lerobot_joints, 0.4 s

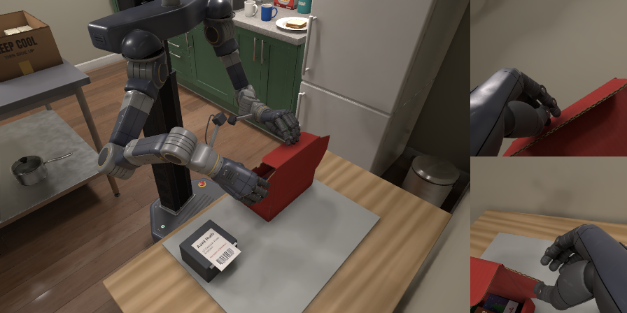R joints 72 58 -54 89 77 -72 29, 547 -337 1035, 17 65 -74, 97 -26 0, 24, tips 15 27 125, 21 66 126, 4 66 126, -12 67 122, -27 69 110. L joints -3 26 -50 94 -54 -31 67, 548 -138 1037, 79 -40 -47, -42 21 -88, 0, tips 15 -62 115, 23 -51 124, 4 -48 124, -12 -47 122, -27 -49 110. Torso joints 569. Base. Camera 793 -863 1618, -39 65 -65, 86 51 -1
{"right_j1.pos": 71.8, "right_j2.pos": 58.0, "right_j3.pos": -53.6, "right_j4.pos": 89.3, "right_j5.pos": 77.4, "right_j6.pos": -72.3, "right_j7.pos": 28.8, "right_grip.pos": 25, "right_thumb_x.pos": 14.9, "right_thumb_y.pos": 26.9, "right_thumb_z.pos": 124.5, "right_index_x.pos": 21.4, "right_index_y.pos": 66.4, "right_index_z.pos": 125.5, "right_middle_x.pos": 4.1, "right_middle_y.pos": 66.1, "right_middle_z.pos": 125.7, "right_ring_x.pos": -12.4, "right_ring_y.pos": 67.4, "right_ring_z.pos": 122.0, "right_little_x.pos": -27.4, "right_little_y.pos": 68.8, "right_little_z.pos": 109.6, "left_j1.pos": -2.6, "left_j2.pos": 26.0, "left_j3.pos": -50.4, "left_j4.pos": 94.0, "left_j5.pos": -53.6, "left_j6.pos": -31.3, "left_j7.pos": 66.9, "left_grip.pos": 0, "left_thumb_x.pos": 14.7, "left_thumb_y.pos": -62.4, "left_thumb_z.pos": 115.0, "left_index_x.pos": 23.4, "left_index_y.pos": -51.2, "left_index_z.pos": 124.2, "left_middle_x.pos": 3.7, "left_middle_y.pos": -47.9, "left_middle_z.pos": 124.3, "left_ring_x.pos": -12.3, "left_ring_y.pos": -47.0, "left_ring_z.pos": 121.6, "left_little_x.pos": -27.4, "left_little_y.pos": -49.3, "left_little_z.pos": 109.5, "t1.pos": 569.0, "forward.pos": 0.0, "left.pos": 0.0, "turn_left.pos": 0.0}

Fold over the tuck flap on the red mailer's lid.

{"right_j1.pos": 71.9, "right_j2.pos": 58.0, "right_j3.pos": -53.6, "right_j4.pos": 89.5, "right_j5.pos": 77.4, "right_j6.pos": -72.3, "right_j7.pos": 28.8, "right_grip.pos": 25, "right_thumb_x.pos": 14.8, "right_thumb_y.pos": 26.9, "right_thumb_z.pos": 124.6, "right_index_x.pos": 21.5, "right_index_y.pos": 66.4, "right_index_z.pos": 125.6, "right_middle_x.pos": 4.1, "right_middle_y.pos": 66.4, "right_middle_z.pos": 125.4, "right_ring_x.pos": -12.5, "right_ring_y.pos": 67.3, "right_ring_z.pos": 122.1, "right_little_x.pos": -27.4, "right_little_y.pos": 68.6, "right_little_z.pos": 109.5, "left_j1.pos": 5.1, "left_j2.pos": 25.6, "left_j3.pos": -53.6, "left_j4.pos": 105.3, "left_j5.pos": -37.9, "left_j6.pos": -34.9, "left_j7.pos": 51.2, "left_grip.pos": 0, "left_thumb_x.pos": 15.4, "left_thumb_y.pos": -52.4, "left_thumb_z.pos": 120.6, "left_index_x.pos": 20.8, "left_index_y.pos": -49.8, "left_index_z.pos": 123.4, "left_middle_x.pos": 3.8, "left_middle_y.pos": -46.8, "left_middle_z.pos": 123.5, "left_ring_x.pos": -12.2, "left_ring_y.pos": -46.8, "left_ring_z.pos": 121.6, "left_little_x.pos": -27.2, "left_little_y.pos": -48.9, "left_little_z.pos": 109.4, "t1.pos": 569.2, "forward.pos": -0.1, "left.pos": 0.0, "turn_left.pos": 0.0}
